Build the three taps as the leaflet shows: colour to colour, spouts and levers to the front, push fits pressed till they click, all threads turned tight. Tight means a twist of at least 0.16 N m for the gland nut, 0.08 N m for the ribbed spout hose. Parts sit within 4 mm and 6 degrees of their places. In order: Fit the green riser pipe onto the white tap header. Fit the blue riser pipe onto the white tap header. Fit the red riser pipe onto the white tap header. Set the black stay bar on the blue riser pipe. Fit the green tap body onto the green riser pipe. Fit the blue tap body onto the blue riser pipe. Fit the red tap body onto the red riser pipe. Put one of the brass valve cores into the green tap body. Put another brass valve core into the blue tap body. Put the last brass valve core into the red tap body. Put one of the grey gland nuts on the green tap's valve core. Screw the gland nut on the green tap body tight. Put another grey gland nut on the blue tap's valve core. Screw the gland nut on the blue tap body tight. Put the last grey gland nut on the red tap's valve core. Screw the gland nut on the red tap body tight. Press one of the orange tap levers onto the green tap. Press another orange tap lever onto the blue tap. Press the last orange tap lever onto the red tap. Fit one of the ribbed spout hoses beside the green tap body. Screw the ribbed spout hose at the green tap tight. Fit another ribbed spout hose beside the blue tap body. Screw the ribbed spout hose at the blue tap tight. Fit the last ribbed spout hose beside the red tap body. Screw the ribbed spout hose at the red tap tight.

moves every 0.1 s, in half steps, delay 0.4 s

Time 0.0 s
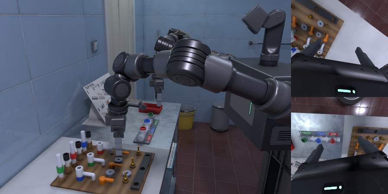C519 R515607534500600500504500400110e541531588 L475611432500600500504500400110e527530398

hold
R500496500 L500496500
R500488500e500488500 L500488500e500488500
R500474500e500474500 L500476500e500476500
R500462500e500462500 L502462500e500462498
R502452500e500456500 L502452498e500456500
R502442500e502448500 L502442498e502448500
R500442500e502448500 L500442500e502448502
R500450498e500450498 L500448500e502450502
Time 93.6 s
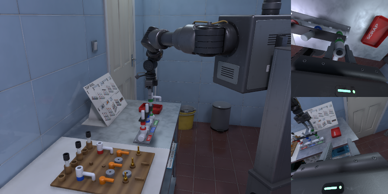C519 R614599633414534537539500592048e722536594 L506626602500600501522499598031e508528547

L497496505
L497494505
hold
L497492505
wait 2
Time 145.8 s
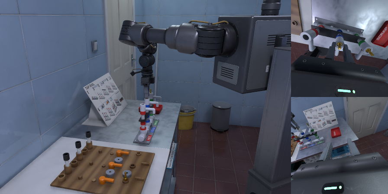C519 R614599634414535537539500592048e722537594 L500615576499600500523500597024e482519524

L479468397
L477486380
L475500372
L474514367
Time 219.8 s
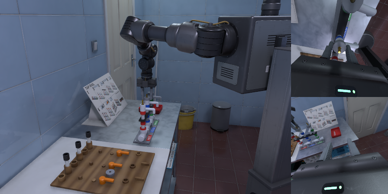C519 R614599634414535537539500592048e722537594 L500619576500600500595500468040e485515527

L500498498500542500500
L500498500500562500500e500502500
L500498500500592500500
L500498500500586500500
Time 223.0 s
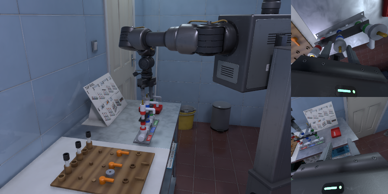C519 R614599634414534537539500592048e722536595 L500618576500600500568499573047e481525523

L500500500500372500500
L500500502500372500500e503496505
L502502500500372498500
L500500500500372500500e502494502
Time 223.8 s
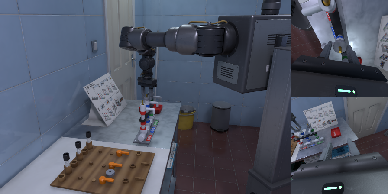C519 R614599634414534537539500592048e722536594 L501619576500600501418500557047e482525524

hold
hold
hold
hold
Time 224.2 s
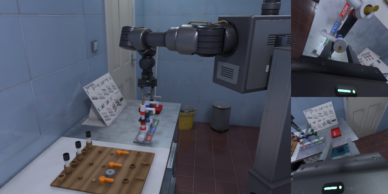C519 R614599634414534537539500592048e722536594 L501618577500600500402500481047e482525524

hold
L500502500
hold
L500502500
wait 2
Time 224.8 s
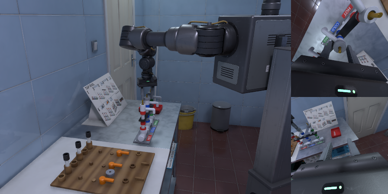C519 R614599634414535537539500592048e722536594 L501618576500600500403500475047e482524524

L500500498500500500460
L500500498500500500460
L500500500500500500460
L500500500500500500460
hold
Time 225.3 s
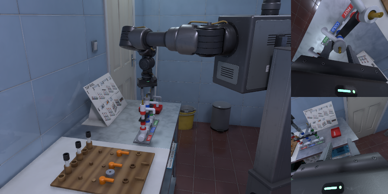C519 R614599634414535537539500592048e722536594 L501619577500600500403500475047e482525524

L500500500500528500500
L500500500500572500500
L500500500500608500500
L502500498500620500500
L502500498500624500500e505472507
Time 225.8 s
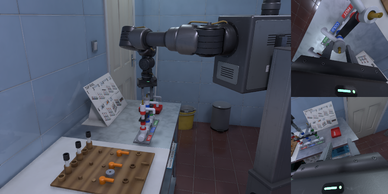C519 R614599634414535537539500592048e722536594 L500619576500600500403500475040e482525524

L502500498500624500500
L502500498500624500500
L502500498500624500500
L503500497500622500500e508474508
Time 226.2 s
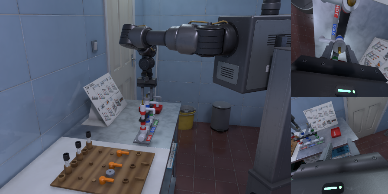C519 R614599633414535537539500592048e722536594 L500619576500600500403500524040e482523525

L501500496500622500500e503484503
L501500496500622500500
L501500496500622500500e498502498
L501500496500624500500
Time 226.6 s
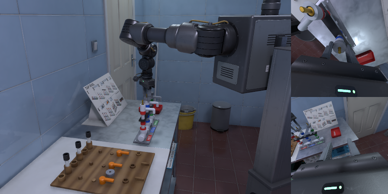C519 R614599634414535537539500592048e722536594 L500619576500600500452500588040e484518526

L501500496500624500500e500506500
L501500496500624500500
L499500496500624500500e497504497
L499500496500622500500
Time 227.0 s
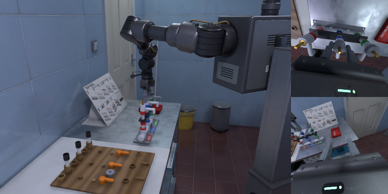C519 R614599634414535537539500592048e722537594 L500619576500600500532500595040e485515527

L499498496500622500500e498506498
L499498496500624500500
L498498498500624500500e500506500
L498498498500612500500
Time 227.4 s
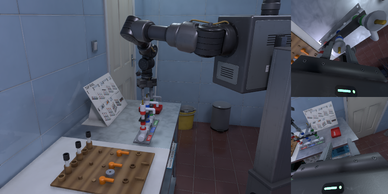C519 R614599634414535537539500592048e722536594 L500619577500600500592500540040e485515527

L498498498500594500500e497504497
L498498498500574502500
L498498498500558500500
L498498498500544500500
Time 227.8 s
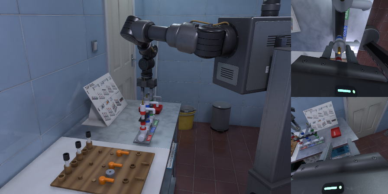C519 R614599634414535537539500592048e723537594 L500619577500600500587500451040e485515527

L498498498500536500500
L498498498500524500500
hold
hold
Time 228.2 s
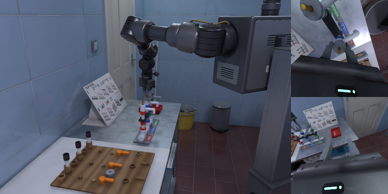C519 R614599634414535537539500592048e722537594 L500619577500600500549500413040e485515527

L498498498500502500512
hold
hold
hold
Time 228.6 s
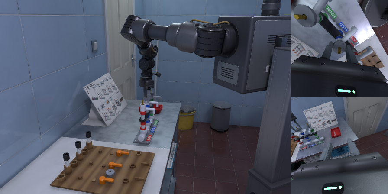C519 R614599634414535537539500592048e722537594 L500619577500600500534500406040e485514528

hold
L500492500
L500478500
L497460493500498500500
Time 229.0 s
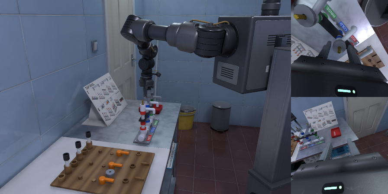C519 R614599634414535537539500592048e722537594 L500619576500600500533500406052e485514527

L494450482500494500500
L485442464500486500500
L477442444500478500500
L470450422500470500500
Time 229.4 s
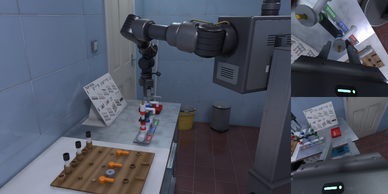C519 R614599634414535537539500592048e722537594 L500617576500600500533500406052e485513527

L460466399498462500500
L454486382498456500500
L450504372498452500500
L451520369498450500500
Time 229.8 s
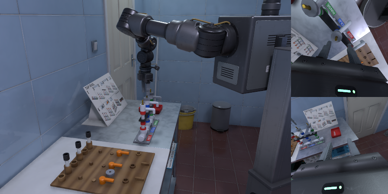C519 R614599634414534537539500592048e722537594 L498607570500600500541500409052e480506520

L450534371498452500500e454550371
L451546375500454500500
L453558377500454500500
L456570382500454500500e487560381
